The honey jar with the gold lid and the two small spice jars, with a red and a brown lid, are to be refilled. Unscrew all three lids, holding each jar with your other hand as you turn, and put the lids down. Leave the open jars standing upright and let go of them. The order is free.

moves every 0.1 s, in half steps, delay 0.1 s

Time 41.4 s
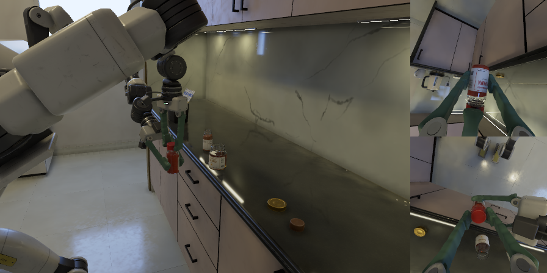C519 R474584473500600500423500564037e484488403 L477600470554557438575500566039e409523584

R500500500500478500500e494490500
R500500500500452500500
R498500499500426500500
R498500499500408500500e485478499 L498498499500504500500
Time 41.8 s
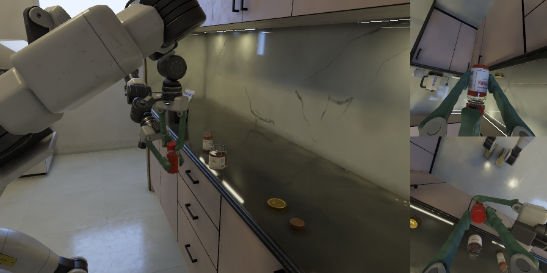C519 R474584473500600500410500544037e483486402 L477600470555557439574500567039e409523583

R500500500500402500500
R500500500500402500500
R500500500500402500500e482478502
R500500500500400500500
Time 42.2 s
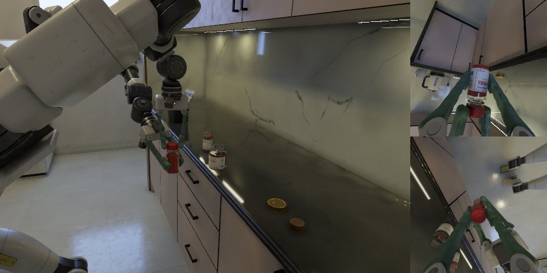C519 R474584473500600501404500471037e480482402 L476600470554557438575500566039e409523584

R500500500498400499500
R500500500498402499500e479478505
R500500500500402500500
R501500498500400500500e478478503
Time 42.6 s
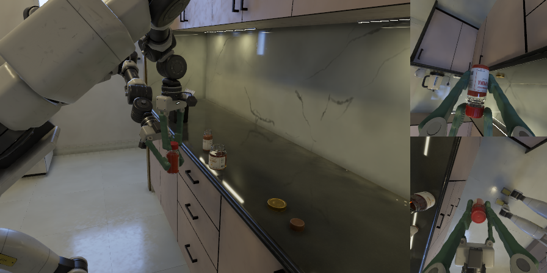C519 R474583473500600500451500413037e476477403 L477599470554557438575501566039e409523584

R501500498500400500500
R500500500498402499500
R500500500498402499500e473478510
R500500500500404500500
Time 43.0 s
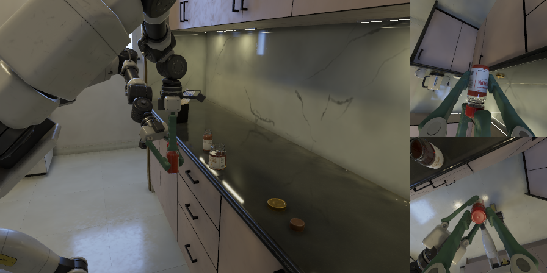C519 R474583473500600500525500403037e472473403 L477599470554557438575500566039e409523584

R500500500500406500500e488490504
R501500498500406500500e495496502
R500500500500406500500e499500502 L500500500
R500500500500406500500e499502502
